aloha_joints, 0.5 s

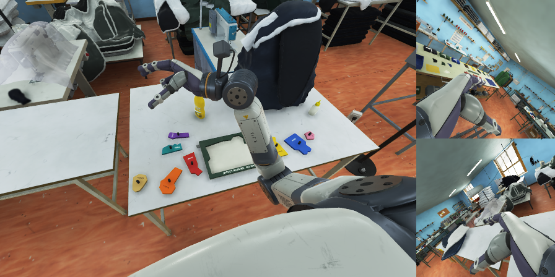R joints 25 15 -8 130 -128 66 -115, 502 -38 464, 10 96 -25, 98 -6 17, 96, tips 15 -12 123, 23 106 124, 6 106 125, -10 40 66, -21 39 61. L joints 47 30 36 133 -63 -88 70, 211 648 635, 31 94 -15, 94 -33 -12, 96, tips 15 12 123, 21 -106 124, 4 -106 125, -13 -107 122, -28 -104 102. Torso joints 682. Head -24 52. Camera 119 -30 710, 56 -25 -79, -40 -92 0
[0.814, 0.525, 0.634, 2.324, -1.096, -1.529, 1.215, 1.00, 0.015, 0.012, 0.123, 0.021, -0.106, 0.124, 0.004, -0.106, 0.125, -0.013, -0.107, 0.122, -0.028, -0.104, 0.102, 0.428, 0.260, -0.148, 2.277, -2.242, 1.146, -2.007, 1.00, 0.015, -0.012, 0.123, 0.023, 0.106, 0.124, 0.006, 0.106, 0.125, -0.010, 0.040, 0.066, -0.021, 0.039, 0.061, 0.682, -0.410, 0.908]

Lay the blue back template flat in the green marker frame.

[0.812, 0.524, 0.635, 2.326, -1.095, -1.529, 1.216, 1.00, 0.015, 0.012, 0.123, 0.021, -0.106, 0.124, 0.004, -0.106, 0.125, -0.013, -0.107, 0.122, -0.028, -0.104, 0.102, 0.319, 0.277, -0.075, 2.274, -2.020, 0.967, -1.738, 1.00, 0.015, -0.012, 0.123, 0.023, 0.106, 0.124, 0.006, 0.106, 0.125, -0.010, 0.040, 0.066, -0.021, 0.039, 0.060, 0.683, -0.409, 0.908]
